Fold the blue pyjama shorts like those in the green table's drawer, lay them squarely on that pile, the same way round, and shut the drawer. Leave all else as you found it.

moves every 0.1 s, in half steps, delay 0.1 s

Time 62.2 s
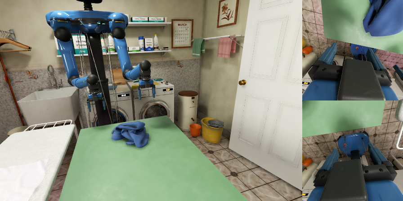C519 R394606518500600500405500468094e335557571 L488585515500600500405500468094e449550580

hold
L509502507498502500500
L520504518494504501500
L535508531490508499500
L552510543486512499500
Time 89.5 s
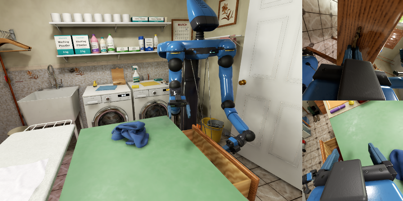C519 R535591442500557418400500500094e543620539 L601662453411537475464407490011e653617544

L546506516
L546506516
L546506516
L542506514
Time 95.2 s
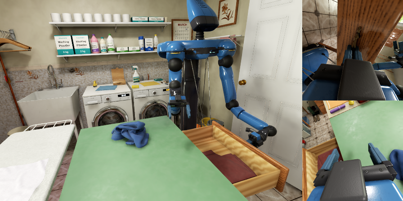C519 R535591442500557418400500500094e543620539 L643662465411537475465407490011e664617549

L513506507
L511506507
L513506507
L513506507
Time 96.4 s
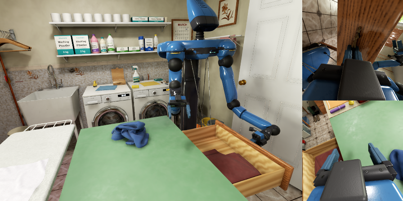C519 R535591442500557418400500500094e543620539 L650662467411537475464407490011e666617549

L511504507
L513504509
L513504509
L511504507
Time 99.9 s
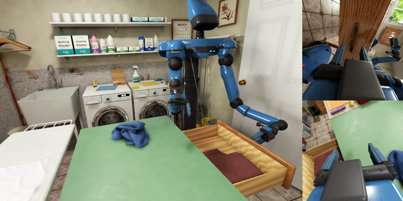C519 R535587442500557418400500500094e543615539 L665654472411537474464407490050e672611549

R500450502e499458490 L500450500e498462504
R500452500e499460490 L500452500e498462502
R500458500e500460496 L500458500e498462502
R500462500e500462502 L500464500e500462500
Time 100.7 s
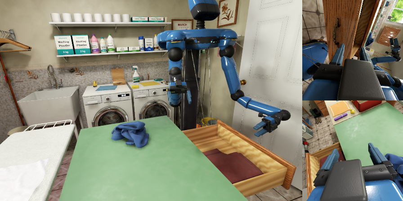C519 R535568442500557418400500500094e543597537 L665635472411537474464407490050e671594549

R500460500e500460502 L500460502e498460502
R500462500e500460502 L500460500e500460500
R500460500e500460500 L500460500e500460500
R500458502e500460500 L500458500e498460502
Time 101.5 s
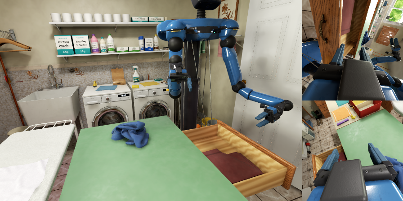C519 R535550442500557418400500500094e543580537 L665617472411537474464407490050e671576549

R500462500e500462502 L500462500e498462502
R500464500e500462504 L500462500e500462500
R500462500e500460502 L500460500e498462502
R500464500e500462502 L500464500e500460500
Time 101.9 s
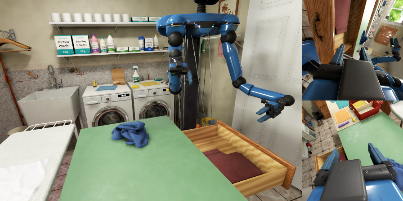C519 R535542442500557418400500500094e543571538 L665609471411537474464407490050e671567549

R498470500e501464510 L500472502e500460500
R498482502e501472512 L500482500e500470500
R500492502e501488506 L500492500e500486500
hold
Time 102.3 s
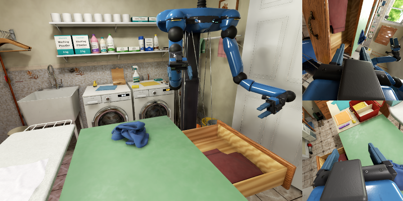C519 R535536442500557418400500500094e543565540 L665603472411537474464407490050e672561548

L500498500
hold
hold
R500498500 L486498503501500494503
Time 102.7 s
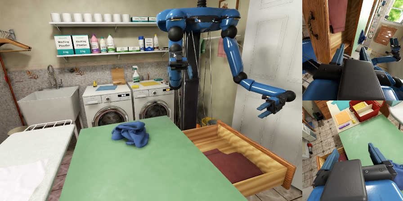C519 R535536442500557418400500500094e543565539 L665603472411537475464407490050e672561548

L470496505503500486507
L455496508506500477500
L445496509507500473511
L439496510509500471500
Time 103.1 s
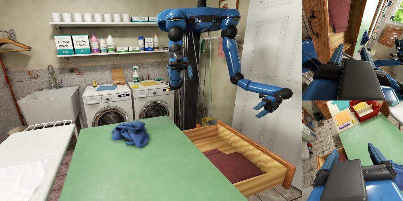C519 R535536442500557418400500500094e543565539 L658603473416549476452413487061e664564555

L439496510509500471505
L441496510507500471500
L443496510507500471504
L443494512509500473500
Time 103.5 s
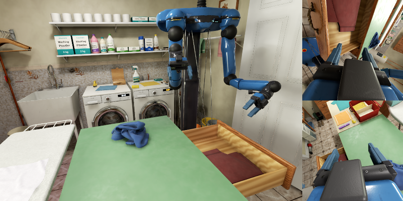C519 R535536442500557418400500500094e543565539 L646602475428567479436425482066e658566561

L441494512509500473504
L441494510507500471500
L443494510507500471505
L443494512507500471500
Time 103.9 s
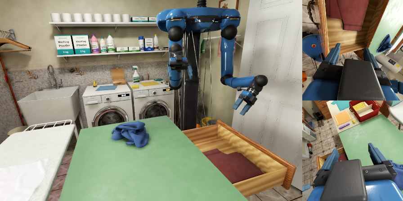C519 R535536442500557418400500500094e543565539 L633601477445582484421443477074e654566564

L443492512509500471504
L443492510509500471500
L443492510507500473505
L443492512509500473500
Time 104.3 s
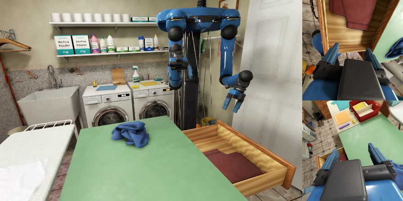C519 R535536442500557418400500500094e543565539 L618600480468594490409467474088e649566560

L443492512509500471504
L443490512509500471500
L447490511509502473500
L457492508506502477500
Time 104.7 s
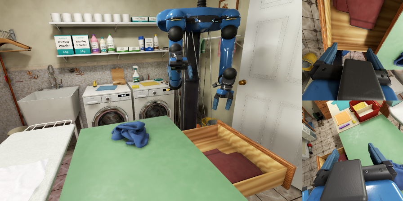C519 R535536442500557418400500500094e543565539 L607598482488599496405487472092e644564554

L469494507504500483500
L484496506
hold
hold
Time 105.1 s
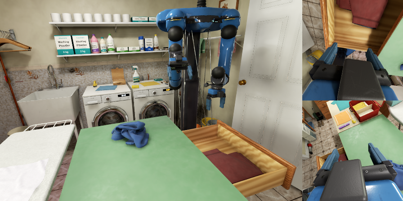C519 R535536442500557418400500500094e543565539 L600597483501600500404500472092e638562549

hold
R508514501506498501500 L514500497
R515532505512498501500 L528502495500502500500
R525550506520496502500 L544502494498504498500
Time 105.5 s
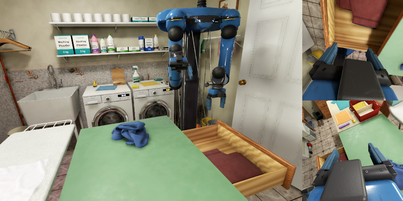C519 R536537442500559419400500500094e543565539 L601597483500600500404500472092e638562550

R533564507526496501500 L558502492
R537566508528496501500 L563502490498504500500
R537568508528496503500 L563504490498504500500
R535568509528494503500 L561502490496504498500
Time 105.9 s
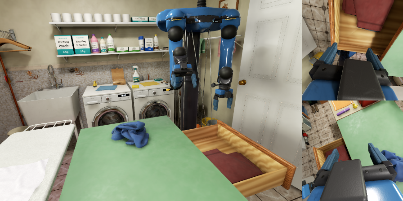C519 R542551444501572431400499497094e545565540 L613597481500600498403500475092e642564552

R533568509528494501500 L561502490496504498500
R533566509528494501500 L561502490498504498500
R535566511528494501500 L561502490498504498500
R535566511528496501500 L564504492
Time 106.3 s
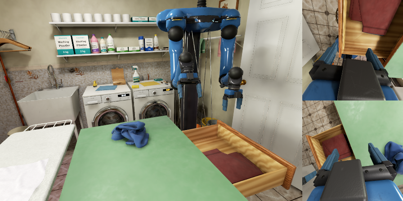C519 R550566445502586448400498492094e546565539 L627598479501600496402500478092e646564554

R535566511528496503500 L564504492498502498500
R535566511528494503500 L561502490496504498500
R533564509528494501500 L561502490496504498500
R533564511528496501500 L561502490496504498500
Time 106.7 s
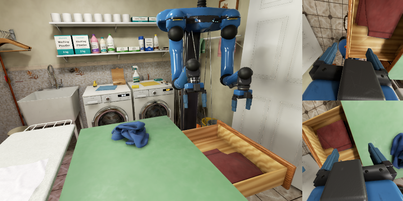C519 R558581448502595468401498488094e548565536 L641599477501600494402500480092e650565556

R533562511526496501500 L559502490498504498500
R527550507522496502500 L548500493
R518534504514496501500 L534500495498502500500
R509516505508498499500 L518500498
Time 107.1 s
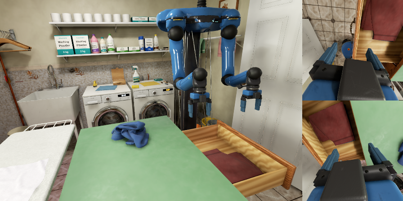C519 R565595450501599488401499485094e551563531 L653599475501600493401500483092e652565555

R502504504
R500498500500500500500
hold
hold
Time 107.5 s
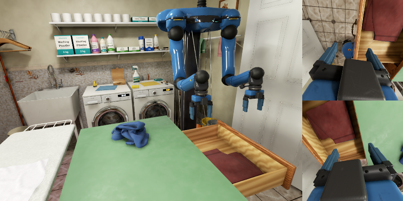C519 R566597450501600492401500484094e551563530 L655599475501600492401500484092e653565556

R500500500
B497499501
B488496503
B476492507
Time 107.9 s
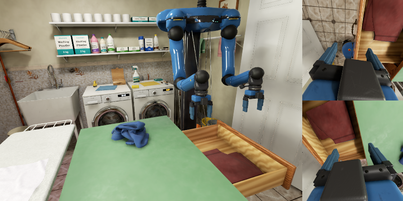C519 R566597450501600492401500484094e551563530 L656600475501600492401500484092e652565556

B464488511
L495492511 B454484513
B447482515
B444481517
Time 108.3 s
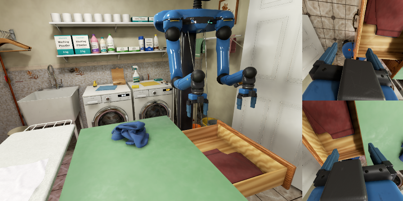C519 R562597466502600492402500480094e542563548 L650600493501600492402500480092e643565578

B444480517
B446481516
B452483514
B460486512
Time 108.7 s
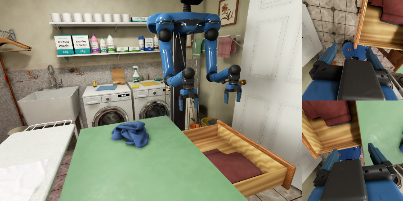C519 R555597488502600492403500475094e532563567 L642599520502600492403500475092e631565602

B470490509
B481494506
hold
B500496500
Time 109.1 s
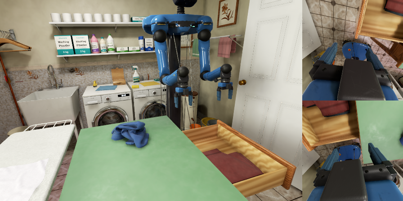C519 R551596498503600491404500473094e528563575 L637599532502600491404500473092e626565611

B501491500
B501485500
B500479500
B499474500
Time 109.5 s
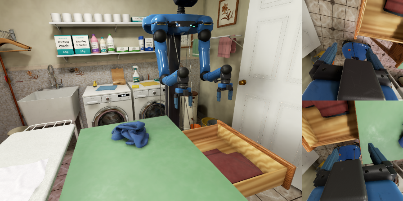C519 R548597495502600492404500473094e522563572 L634600529502600492404499473092e620565609

B499469500
B500464501
B501460501
B501456501
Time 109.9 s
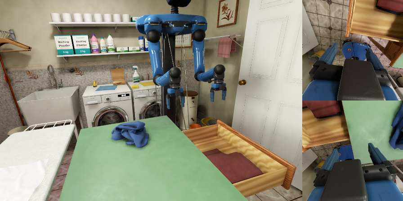C519 R533597492502600492404500473094e507563568 L619599526502600492404500473092e605565605

B501452501
B501448501
B500445500
B500443500
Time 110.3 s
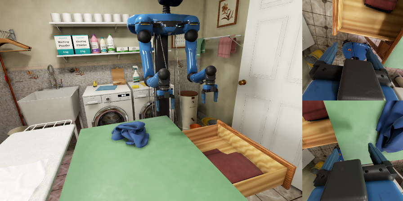C519 R513597485502600492404500472094e485563561 L599599519502600492404500472092e583565598

B500442501
B501440501
B501438501
B501438501
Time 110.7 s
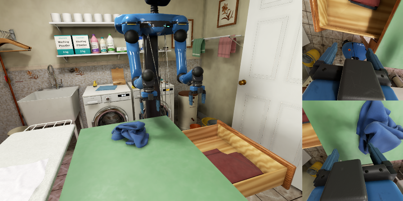C519 R491597478502600492404500472094e466563555 L577599513502600492404500472092e564565593

B500439501
B500439501
B500440501
B500442501
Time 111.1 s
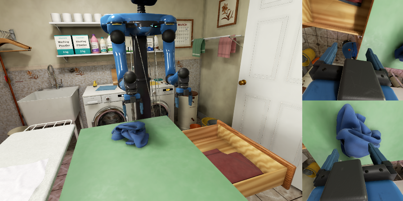C519 R461597469502600492404500472094e433563545 L547599504502600492404500472092e531565583

B500445501
B501448501
B501450500
B500454500
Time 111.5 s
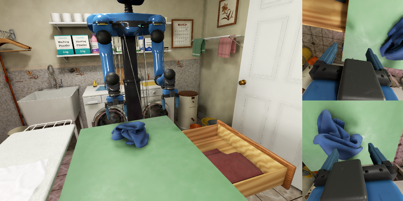C519 R441597463503600492404500472094e416563540 L527599498502600492404500472092e514565578

B500458501
B500462501
B500467501
B500472500
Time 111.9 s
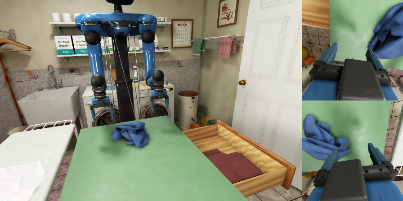C519 R421597456503600492404500471094e395563533 L506599492502600492404500471092e492565571

B501477500
B501482500
B500489500
B500494500
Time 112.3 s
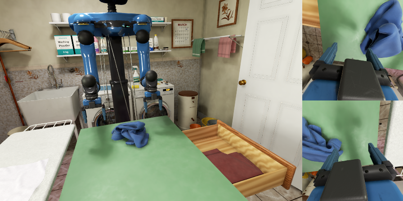C519 R412597453503600492404500471094e387563531 L498599489502600492404500471092e485565569

hold
hold
hold
hold
